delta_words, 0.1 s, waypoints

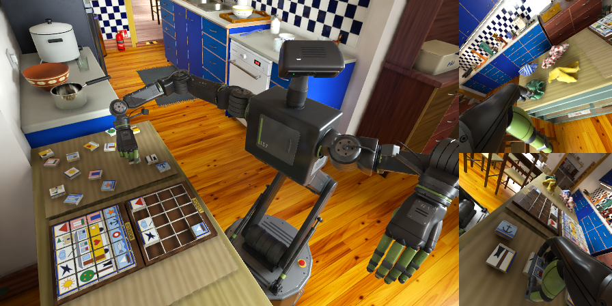R -371 771 900, 0 100 -1, 42 0 -91, 26, tips 16 19 107, 16 76 108, 6 44 64, -10 41 57, -21 40 52. L 345 502 322, 0 100 0, 68 0 73, 96, tips 15 12 123, 21 -106 124, 4 -106 125, -13 -107 122, -28 -104 102. Base. Camera 813, 3 62 78, 100 -4 0

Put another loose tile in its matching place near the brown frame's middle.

R left 7 up 11 near 34 cw 14 close 15t501512496i502488496m500501499r500500500l501499500 L right 0 B500500500
